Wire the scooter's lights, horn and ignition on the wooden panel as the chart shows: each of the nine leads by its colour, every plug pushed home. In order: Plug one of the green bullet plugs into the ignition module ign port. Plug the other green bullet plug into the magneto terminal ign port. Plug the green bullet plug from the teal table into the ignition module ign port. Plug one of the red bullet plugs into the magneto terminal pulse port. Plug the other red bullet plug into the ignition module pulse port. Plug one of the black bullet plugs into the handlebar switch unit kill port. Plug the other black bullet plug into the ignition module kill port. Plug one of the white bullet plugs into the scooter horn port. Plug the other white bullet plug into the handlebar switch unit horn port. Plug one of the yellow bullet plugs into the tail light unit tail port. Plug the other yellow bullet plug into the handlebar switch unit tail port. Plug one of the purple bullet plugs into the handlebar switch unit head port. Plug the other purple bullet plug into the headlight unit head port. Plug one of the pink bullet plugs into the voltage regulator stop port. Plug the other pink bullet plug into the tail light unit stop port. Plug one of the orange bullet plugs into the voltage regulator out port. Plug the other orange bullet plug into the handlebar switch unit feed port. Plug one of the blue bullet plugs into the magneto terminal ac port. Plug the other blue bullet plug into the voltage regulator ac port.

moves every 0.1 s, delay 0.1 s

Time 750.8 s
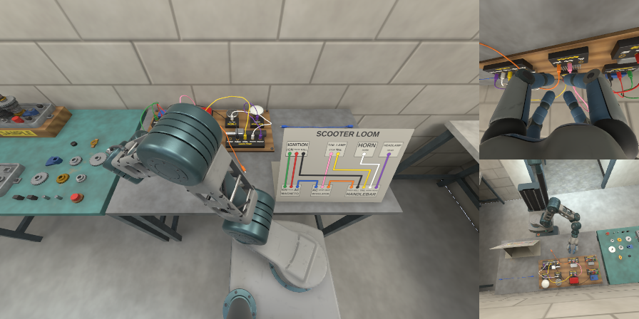C557 R443642364521570569447449568032t500475657i525500657m500525658r475500658e473556289 E502556

R505489500487502498500t500494500i507500500m500506500r493500500
R510488501481502497500i506500500r494500500
R514490500477501497500
R517491499475500498500
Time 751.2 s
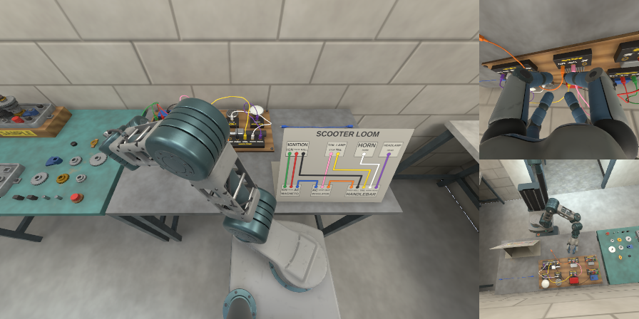C557 R446638363524581553447465577042t500469657i530500657m500530658r470500658e478555293 E502556

R521493499474500499500
R526495498474499499500
R529497497474498499500
R532500497475497499500
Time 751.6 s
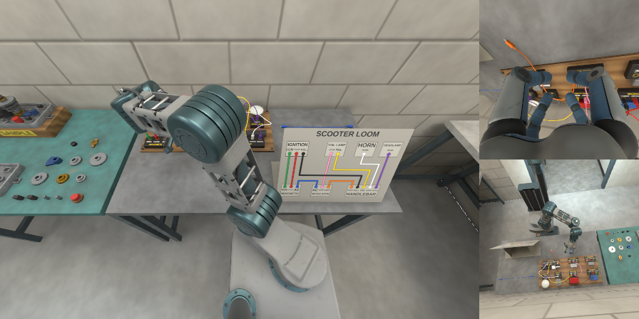C557 R455636361526594521446496584043t500469657i531500658m500531658r469500658e484555302 E502556

R534502497475496500500
R536505496475496501500
R537506496475495501500
R538509496475493502500
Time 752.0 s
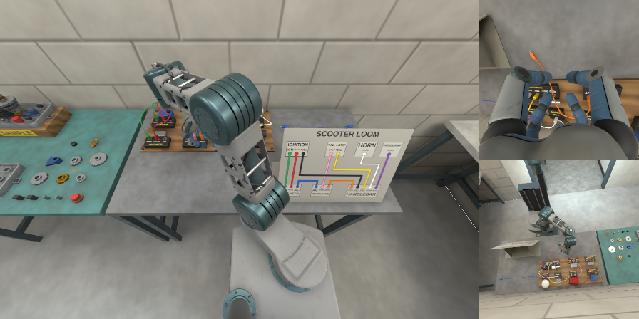C557 R469637359525596489441525577043t500469657i531500658m500531658r469500658e491556312 E502556

R537512496475492503500
R537515495476492503500
R534518495477491504500
R531521496478490505500
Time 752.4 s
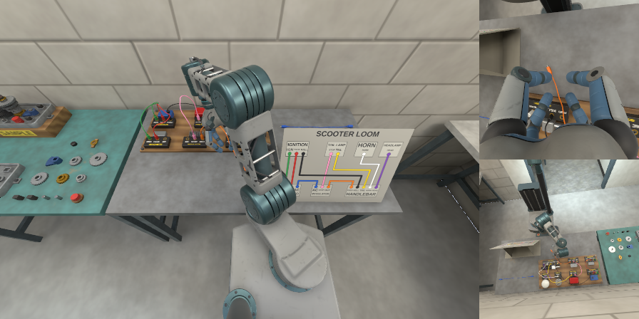C557 R484642356525588459431546556043t500469657i531500658m500531658r469500658e496560324 E502556

R528524497479489505500
R523527497480488506500
R517530498482487506500
R510528498487490505500
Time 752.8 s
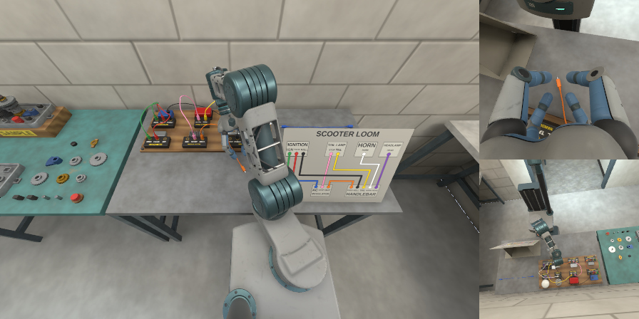C557 R495652354527574438420553528043t500469657i531500658m500531658r469500658e500568338 E502556

R506524499492494503500
R502514500497497502500
hold
R500500500500500500500
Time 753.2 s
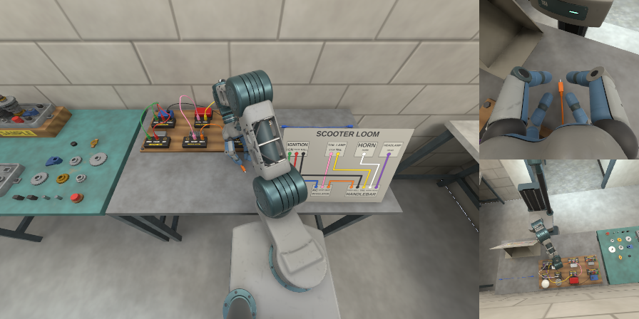C557 R497661353530568433416552515043t500469657i531500658m500531658r469500658e500573343 E502556

hold
hold
R500505496500498500500t500505500i495500500m500495500r505500500
R501511492500497500500
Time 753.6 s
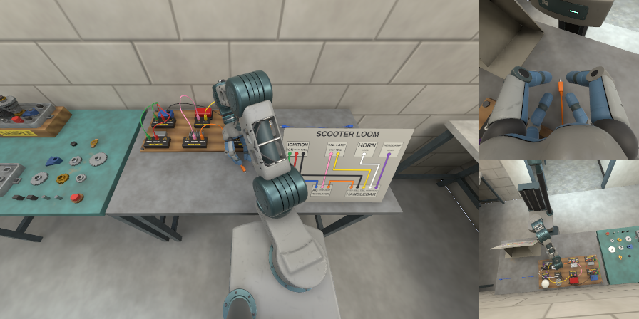C557 R497661353530568433416552515043t500469657i531500658m500531658r469500658e499573343 E502556

R501514490500496500500t500505500i495500500m500495500r505500500
R501514491500496500500t500503499i495500498m500495498r505500498
R500512494501497500500t500501500i499500500m500499500r501500500
R500509498
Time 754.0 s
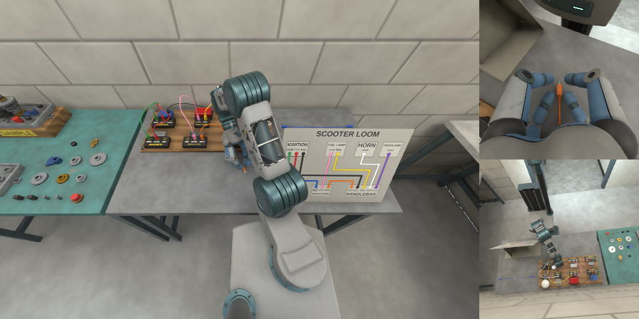C557 R498666349534568435415552510031t500475657i525500657m500525657r475500657e497574343 E502556

R500506500
Re496502500
R500502501
R500502500500500500500
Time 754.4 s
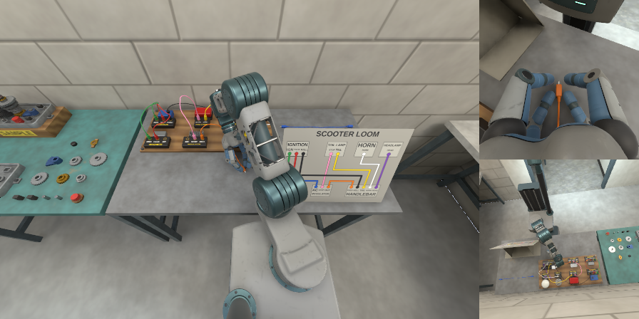C557 R498668349534568435415552510031t500474657i526500657m500524657r476500657e496575343 E502556

hold
Rt500506500i494500500m500497501r504500501
Rt500510500i489500500r508500501
Rt500505500i495500500m500497501r504500501
